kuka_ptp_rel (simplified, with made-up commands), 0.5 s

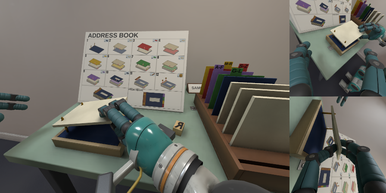R joints 7 5 -36 117 34 -23 -40, 385 106 86, 63 77 -2, -8 9 99, 0, tips 0 -8 144, 12 9 146, -12 9 146. L joints 1 27 36 122 -87 86 -126, 362 315 106, 52 -73 -43, -71 -66 26, 126, tips 0 75 145, 12 -74 147, -12 -74 147. Torso joints 457. Base. Head 6 27. Camera 198 10 233, 89 10 -45, 11 -99 0

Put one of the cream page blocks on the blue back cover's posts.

R: PTP_REL {A1 0.27, A2 0.71, A3 -0.46, A4 -1.06, A5 0.63, A6 1.48, A7 -0.22}
